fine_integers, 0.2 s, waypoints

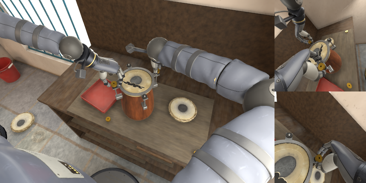R 613 -63 298, 0 0 -100, 99 16 0, 26, tips 15 26 124, 23 68 125, 6 67 125, -10 41 64, -21 39 59. L 465 79 298, -1 1 -100, -63 77 1, 27, tips 16 -26 124, 24 -67 126, 6 -68 126, -10 -40 66, -22 -40 59. Base. Camera 143 -209 789, 53 29 -80, 43 -90 -4
61312,-6328,29780,20361,23888,30,2631,1488,2625,12438,2347,6774,12524,645,6738,12489,-991,4104,6432,-2135,3905,5879,46528,7902,29817,10538,-29568,-153,2665,1568,-2576,12446,2415,-6729,12587,641,-6752,12603,-984,-4032,6575,-2161,-3951,5857,0,0,0

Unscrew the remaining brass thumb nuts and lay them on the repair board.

61321,-6338,29798,23441,20890,1,2619,1440,2556,12403,2332,6765,12525,648,6745,12486,-991,4104,6532,-2103,3930,5958,46615,7885,29831,6484,-30753,-43,2620,1556,-2589,12446,2414,-6703,12582,638,-6744,12588,-986,-4034,6581,-2173,-3959,5921,2,0,-2
